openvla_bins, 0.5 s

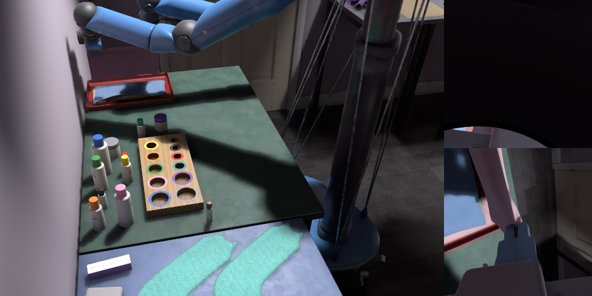R -253 -366 1506, -13 41 91, -20 -90 38, 2. L -435 -339 1469, -16 24 96, -18 -96 21, 2. Base. Camera 1565, 1 -80 -60

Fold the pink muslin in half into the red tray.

128 130 129 130 129 126 3 128 130 129 128 127 129 0 128 128 128
